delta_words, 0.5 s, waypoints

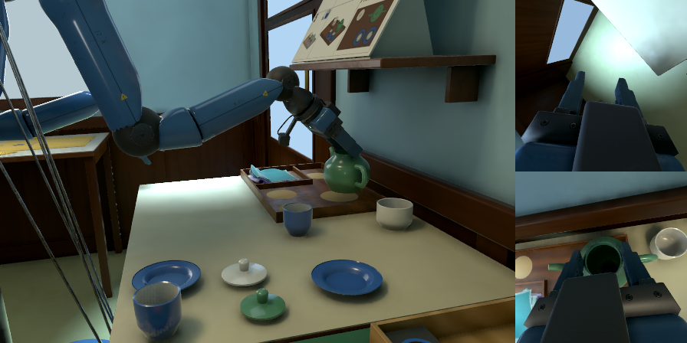R 207 185 937, 69 69 19, 26 0 -97, 61. L -336 244 1240, 42 83 36, -63 55 -55, 50. Base. Camera 1088, -1 24 97, 100 3 0

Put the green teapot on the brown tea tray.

R left 8 down 25 away 56 ccw 1 close 10 L right 0 tipaway 0 B500500500
